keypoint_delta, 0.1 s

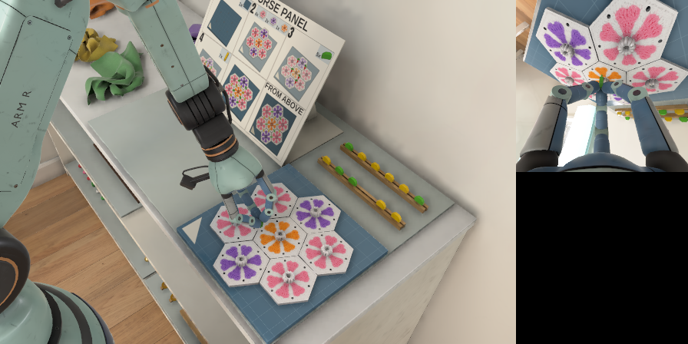R -1 694 537, 40 89 -24, 54 -2 84, 3, tips 0 -13 146, 8 4 145, -6 3 145. Base. Camera 776, 0 73 68, 100 1 0

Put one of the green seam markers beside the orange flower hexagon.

R495507509507497502507494490t500504498i496495497m501500500 B500500500
